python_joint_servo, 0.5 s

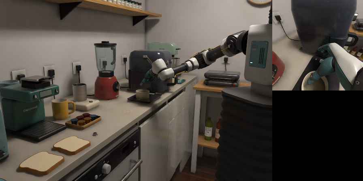R joints -17 70 107 12 -100 158, 344 -650 114, 43 -48 -77, -63 -77 12, 96, tips 15 -12 123, 21 106 124, 4 107 125, -13 107 122, -28 102 103. Torso joints 401. Camera 858 746 410, -30 -92 -23, -95 31 0
arm.servo_j([-0.296, 1.217, 1.871, 0.203, -1.738, 2.758])
arm.gripper.move(0.096)
arm.move_thumb(0.015, -0.012, 0.123)
arm.move_index(0.021, 0.106, 0.124)
arm.move_middle(0.004, 0.107, 0.125)
arm.move_ring(-0.013, 0.107, 0.122)
arm.move_little(-0.028, 0.102, 0.103)
torso.move(0.401)

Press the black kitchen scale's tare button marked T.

arm.servo_j([-0.236, 1.192, 1.692, 0.167, -1.703, 2.547])
arm.move_thumb(0.015, -0.013, 0.123)
arm.move_middle(0.004, 0.108, 0.125)
arm.move_little(-0.028, 0.104, 0.102)
